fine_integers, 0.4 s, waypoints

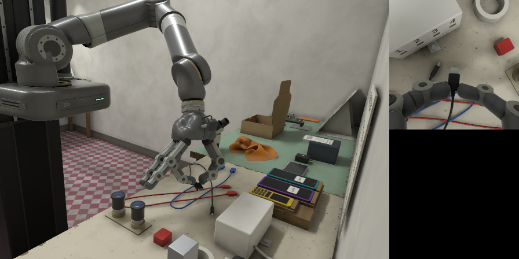R 548 9 842, 24 -26 -94, -69 -72 2, 9, tips 0 -17 159, 30 127 155, 0 15 160, -30 126 155. Camera 751 -535 1146, -36 89 -28, 92 39 7
54811,903,84151,27372,-10887,4866,869,0,-1741,15926,3034,12651,15530,0,1458,16029,-3034,12592,15519

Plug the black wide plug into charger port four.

55322,-2274,84969,29264,-7026,5434,0,0,-21,14751,3034,12571,15582,0,-1114,14337,-3034,12623,15496
